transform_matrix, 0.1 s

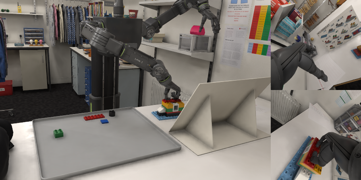R 532 30 73, 1 0 -100, 30 95 0, 7, tips 14 26 88, 15 54 90, 5 36 56, -8 34 51, -17 33 46. L 494 297 426, 0 0 -100, -100 0 0, 81, tips 13 10 103, 18 -89 104, 3 -89 105, -11 -90 102, -24 -88 86. Base. Camera 1326 -808 471, -76 58 -29, 59 81 5
right matrix: -0.954 0.299 0.008 0.532 0.298 0.954 -0.005 0.030 -0.009 -0.002 -1.000 0.073; gripper: 0.007; thumb: 0.014 0.026 0.088; index: 0.015 0.054 0.090; middle: 0.005 0.036 0.056; ring: -0.008 0.034 0.051; little: -0.017 0.033 0.046
left matrix: 0.002 -1.000 0.004 0.494 -1.000 -0.002 0.001 0.297 -0.001 -0.004 -1.000 0.426; gripper: 0.081; thumb: 0.013 0.010 0.103; index: 0.018 -0.089 0.104; middle: 0.003 -0.089 0.105; ring: -0.011 -0.090 0.102; little: -0.024 -0.088 0.086
base: 0.000 0.000 0.000

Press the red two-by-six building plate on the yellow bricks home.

right matrix: -0.957 0.290 -0.002 0.530 0.290 0.957 0.004 0.031 0.003 0.003 -1.000 0.058; gripper: 0.008; thumb: 0.015 0.026 0.090; index: 0.015 0.056 0.091; middle: 0.005 0.037 0.056; little: -0.017 0.034 0.045
left matrix: 0.002 -1.000 0.000 0.498 -1.000 -0.002 -0.001 0.298 0.001 0.000 -1.000 0.425
